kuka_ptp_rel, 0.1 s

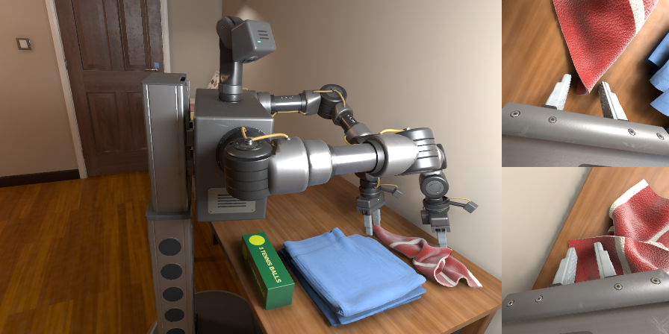R joints 96 -1 -124 52 -66 3 1, 715 -154 796, 32 -21 -92, -57 -82 0, 30. L joints 98 1 -118 88 -47 0 -58, 552 -34 774, 17 -26 -95, -83 -55 0, 47. Torso joints 623. Base. Camera -26 -786 1353, 16 90 -41, 99 -15 6

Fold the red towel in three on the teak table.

R: PTP_REL {A1 0.51, A2 1.20, A3 -0.14, A4 2.65, A5 1.70, A6 -1.35, A7 -1.98}
